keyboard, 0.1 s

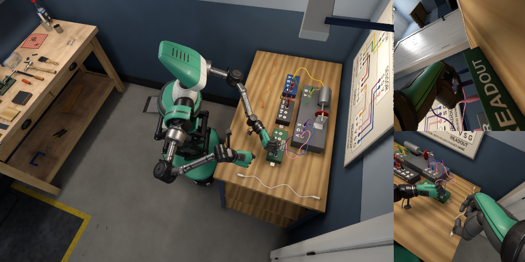R 111 1116 479, 5 94 35, 98 3 -21, 9, tips 18 30 107, 18 64 108, 6 44 74, -10 40 66, -22 39 60. L 332 1262 585, 91 24 -33, 31 11 94, 0, tips 16 -36 107, 20 -51 108, 7 -45 62, -10 -43 56, -22 -42 50. Base. Camera 1347, -10 86 50, 99 11 0

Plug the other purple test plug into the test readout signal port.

L> a1 f5 i1 j1
